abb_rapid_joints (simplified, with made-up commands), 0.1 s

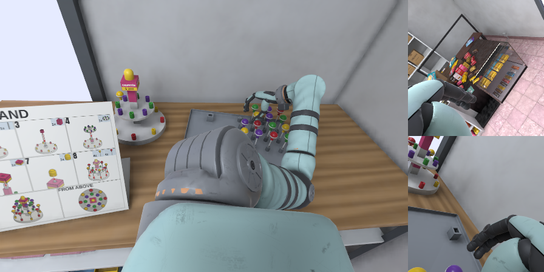R joints -37 22 106 91 116 -114 4, -112 -671 139, 26 1 -96, 65 -74 17, 34, tips 13 16 105, 20 62 106, 6 62 106. L joints 106 93 -55 112 135 -113 84, 414 293 456, 1 0 -100, -100 0 -1, 81, tips 13 10 103, 18 -89 104, 3 -90 105. Torso joints 281. Base. Head -85 44. Camera 42 -82 563, 1 -72 -69, -99 -9 9
T_ROB_R: MoveAbsJ [-36.7,22.0,105.8,90.6,116.0,-113.6,3.8], v10, fine, tool0;
T_ROB_R: g_MoveTo 34.0;
T_ROB_R: Set_thumb [12.7,15.8,104.6];
T_ROB_R: Set_index [19.8,62.4,105.8];
T_ROB_R: Set_middle [5.7,62.4,105.8];
T_ROB_L: MoveAbsJ [106.2,93.2,-55.3,112.1,134.7,-113.2,84.0], v10, fine, tool0;
T_ROB_L: g_MoveTo 80.6;
T_ROB_L: Set_thumb [12.7,10.3,103.3];
T_ROB_L: Set_index [17.8,-89.0,104.3];
T_ROB_L: Set_middle [3.5,-89.5,105.2];
Set_torso [280.9];
Set_base [0.0,0.0,0.0];
Set_head [-84.8,43.6];

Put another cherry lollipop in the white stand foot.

T_ROB_R: MoveAbsJ [-37.6,23.8,108.4,81.5,116.3,-115.0,-2.6], v400, fine, tool0;
T_ROB_R: g_MoveTo 34.2;
T_ROB_R: Set_thumb [12.8,15.6,104.6];
T_ROB_R: Set_index [19.7,62.0,105.8];
T_ROB_L: MoveAbsJ [106.0,93.2,-55.3,112.3,134.5,-113.1,84.0], v10, fine, tool0;
Set_torso [281.9];
